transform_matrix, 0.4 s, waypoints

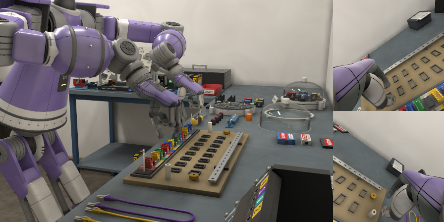R 505 -236 135, 6 -1 -100, 100 -4 6, 11, tips 15 28 124, 15 66 125, 6 43 73, -10 40 65. L 474 78 112, -2 -1 -100, -100 -2 2, 11, tips 15 -29 124, 15 -67 125, 6 -43 73, -10 -40 65. Base. Camera 797 -1075 384, -32 92 -21, 94 33 0
right matrix: 0.041 0.997 0.061 0.505 0.999 -0.041 -0.006 -0.236 -0.003 0.061 -0.998 0.135; gripper: 0.011; thumb: 0.015 0.028 0.124; index: 0.015 0.066 0.125; middle: 0.006 0.043 0.073; ring: -0.010 0.040 0.065
left matrix: 0.023 -1.000 -0.017 0.474 -1.000 -0.023 -0.012 0.078 0.012 0.018 -1.000 0.112; gripper: 0.011; thumb: 0.015 -0.029 0.124; index: 0.015 -0.067 0.125; middle: 0.006 -0.043 0.073; ring: -0.010 -0.040 0.065
base: 0.000 0.000 0.000

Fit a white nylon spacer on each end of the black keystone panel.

right matrix: 0.037 0.997 0.063 0.505 0.999 -0.037 -0.004 -0.236 -0.002 0.063 -0.998 0.079; gripper: 0.015; thumb: 0.015 0.026 0.125; index: 0.016 0.068 0.126; middle: 0.006 0.044 0.075; ring: -0.010 0.040 0.066
left matrix: 0.069 -0.997 0.032 0.496 -0.998 -0.069 -0.005 0.186 0.007 -0.032 -0.999 0.112; gripper: 0.015; thumb: 0.015 -0.025 0.125; index: 0.015 -0.068 0.126; middle: 0.006 -0.043 0.074; ring: -0.010 -0.040 0.066
